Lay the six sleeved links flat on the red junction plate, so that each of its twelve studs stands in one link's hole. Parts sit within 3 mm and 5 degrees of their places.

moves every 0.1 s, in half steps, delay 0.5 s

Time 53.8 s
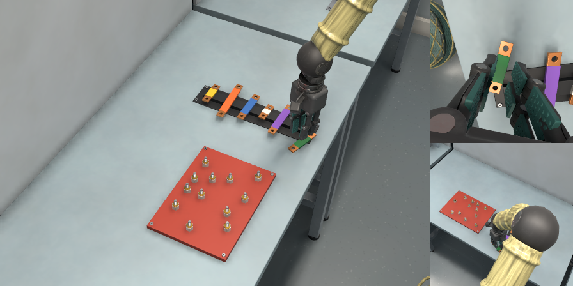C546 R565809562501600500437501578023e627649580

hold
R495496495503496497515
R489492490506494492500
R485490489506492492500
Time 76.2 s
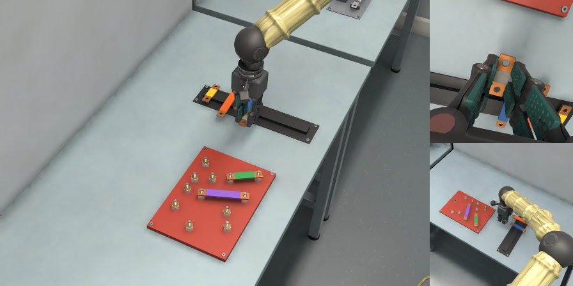C546 R523803563502600500413501548021e618687601

R436502413501496502500e455538417
R442506422e461540421
R449510431499498502500
R463512452
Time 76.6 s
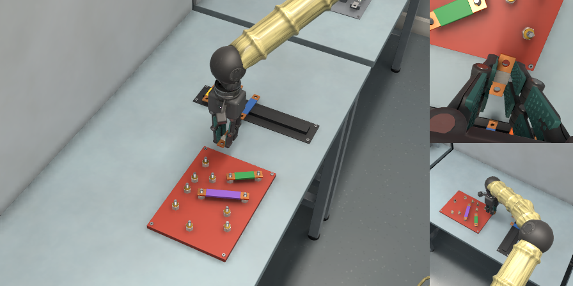C546 R508803544502600500412501547021e606694584

R478510473501498502500
R491510490
R499510498
hold
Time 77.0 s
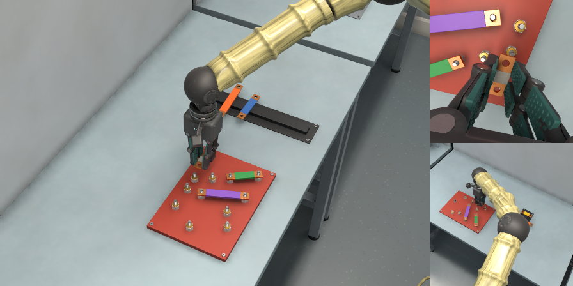C546 R495804526502600500411501545021e597703567

hold
hold
hold
R500502500
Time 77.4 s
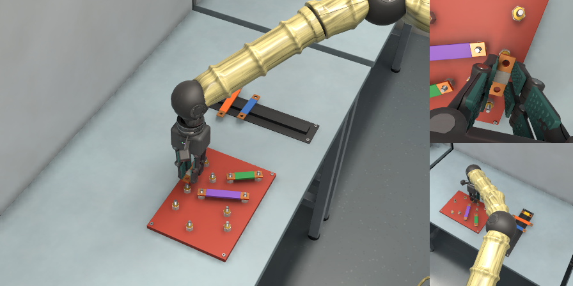C546 R490806520501600500410501544021e595706562

R500506500
R499508498
R500508500
R500510500
R500512500
R500514500
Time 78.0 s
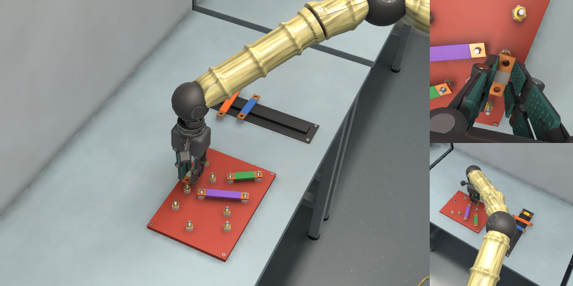C546 R490807520501600500410501544021e595707562

R500514500
R500512500
R500510500
hold
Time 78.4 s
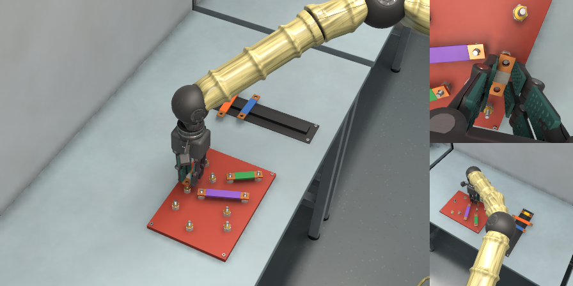C546 R490810520501600500410501544021e594708561

hold
R502500499500500500510
R502500499500500500508
hold
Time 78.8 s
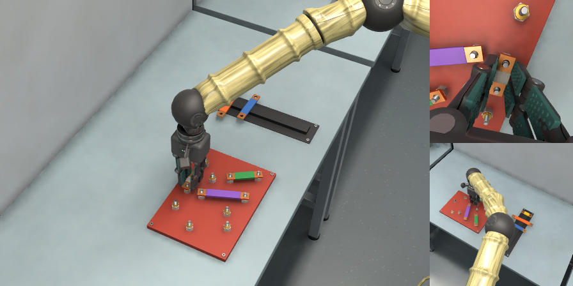C546 R490812520501600500410501544021e594710561

R500500500
hold
hold
hold
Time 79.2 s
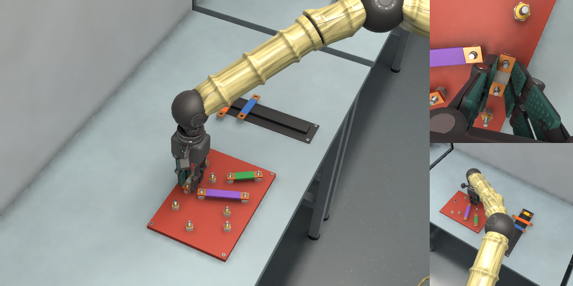C546 R490813520501600500410501544031e594710561

R500482500
R502464501e504480509
R507456511e507474519
R512462524500500500510
R523470541
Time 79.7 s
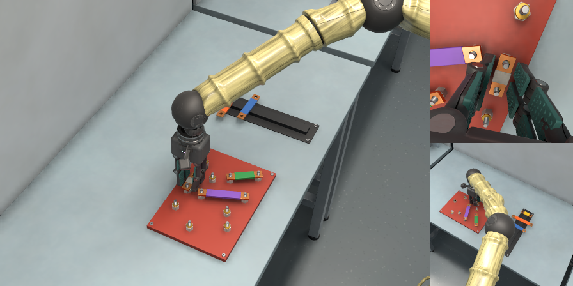C546 R490813520501600500410501544029e594710561

R535480563499502498500
R542488582e534468574
R549496591e538474581
R550498596e542474582
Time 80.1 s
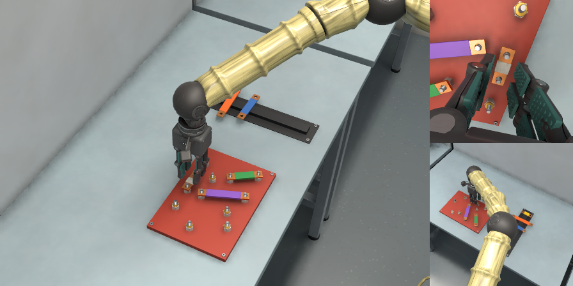C546 R492805523500600500410500544029e596704565

R551500592500502500500e545476577
R551500592e546480575
R550498595e545484571
R550498595
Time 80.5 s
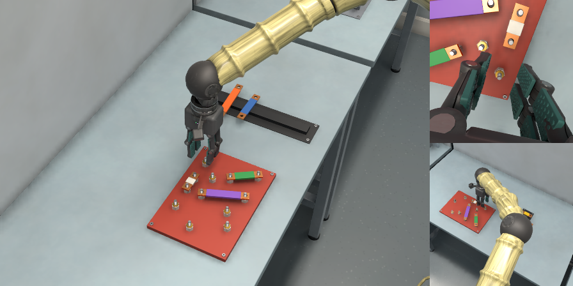C546 R501802539501600500411501545039e603696580

R551500594499502498500
R551504592e549490562
R549508591e549498560
R546518587e545504554
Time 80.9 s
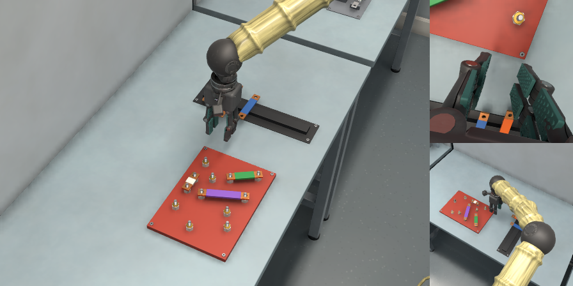C546 R512802560500600500411500546039e614691597

R538524573e538508544
R528528551500502500500e522514529
R515526527
R507520513
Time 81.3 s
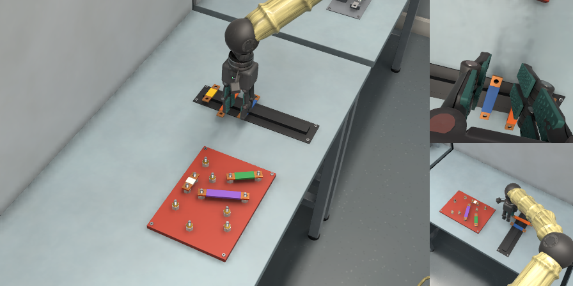C546 R523803580501600500411501546039e625689611

R501512504
R500506500
hold
hold
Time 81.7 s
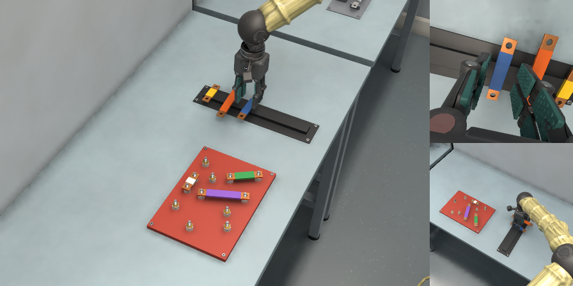C546 R529809592500600499412501547039e631691618

hold
hold
R499506498
R499514498
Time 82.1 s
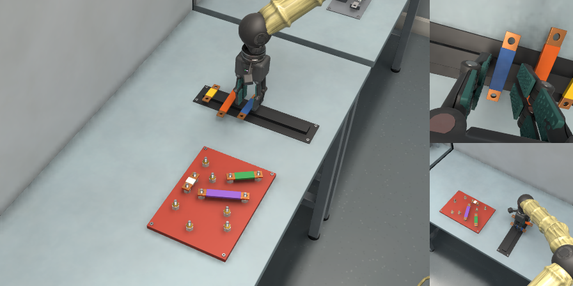C546 R529811593501600500412501547039e630692618

R500518500
R500516500
R500510500
R499506498
hold
R502502499
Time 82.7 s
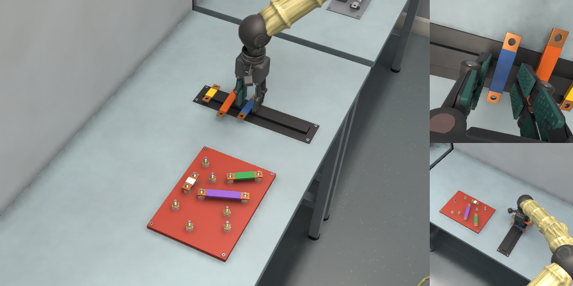C546 R529813593501600500412501547039e630693617

R502500499501500498473
hold
R500500500500500500500
R500500500
